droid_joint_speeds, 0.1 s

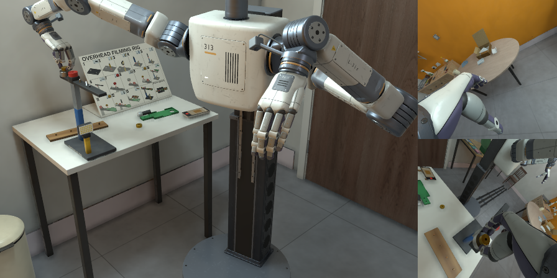R joints 140 55 99 55 29 106 -10, 141 -718 316, 1 0 -100, -5 100 0, 30, tips 15 25 124, 24 69 125, 7 69 125, -10 41 65, -22 39 59. L joints 69 64 -33 112 70 -99 35, 520 347 433, 0 0 -100, -100 0 0, 96, tips 15 12 123, 21 -106 124, 4 -106 125, -13 -107 122, -28 -104 102. Torso joints 712. Base. Camera 1275 678 841, -76 -48 -45, -54 84 0

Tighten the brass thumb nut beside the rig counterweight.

[-0.22, -0.54, 0.29, 0.59, -0.94, -0.78, -1.66, 0.71, 0.001, 0.019, 0.000, 0.000, -0.025, 0.000, 0.000, -0.020, 0.000, 0.000, 0.000, 0.000, 0.000, 0.000, 0.000, 0.00, 0.00, 0.00, -0.01, 0.00, 0.00, -0.01, 0.00, 0.000, 0.000, 0.000, 0.000, 0.000, 0.000, 0.000, 0.000, 0.000, 0.000, 0.000, 0.000, 0.000, 0.000, 0.000, -0.002, 0.000, 0.000, 0.00]
